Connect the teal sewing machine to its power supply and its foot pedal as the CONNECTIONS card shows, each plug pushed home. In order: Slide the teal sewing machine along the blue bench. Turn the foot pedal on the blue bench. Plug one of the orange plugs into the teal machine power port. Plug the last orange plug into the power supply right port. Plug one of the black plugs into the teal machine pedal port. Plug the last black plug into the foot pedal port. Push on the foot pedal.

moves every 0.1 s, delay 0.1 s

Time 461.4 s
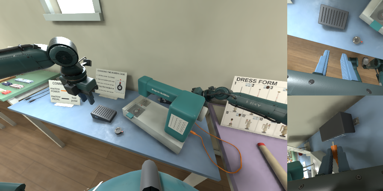C538 R566605374448562559564574480012e622552273 L439571328488598517595516473028e382527280 E503538

R476544501500499503500
R479539500
R484530500
R489523500500500500500
R494512500
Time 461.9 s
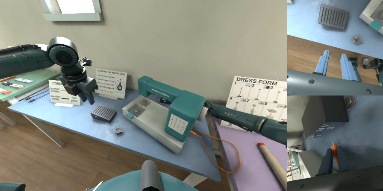C538 R555625375445559558562576481012e614565278 L439571328488598517595516473028e382527280 E503538

hold
hold
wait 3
L499500500
hold
hold
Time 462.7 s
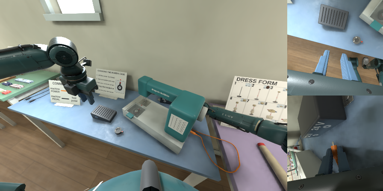C538 R554627375445559558562576481012e613567279 L438571328488598517595516473028e382527280 E503538

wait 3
R503497505
R507494510
R508494512
R506496511500501500500
R504498510
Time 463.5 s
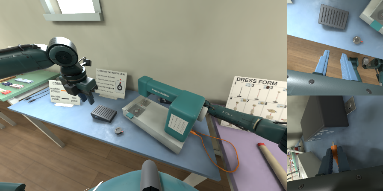C538 R556625378445559558562576481012e612568280 L438571328488598517595516473028e382527279 E503538

R503499509
R503500507
R502500505
R501500504
R501501504
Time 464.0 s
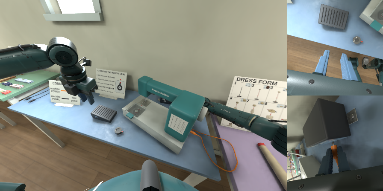C538 R558625382445559559561576480012e610569282 L438571328488598517595516473028e382527279 E503538

R502501504
R503501505500501500500 L500501500
hold
hold
hold
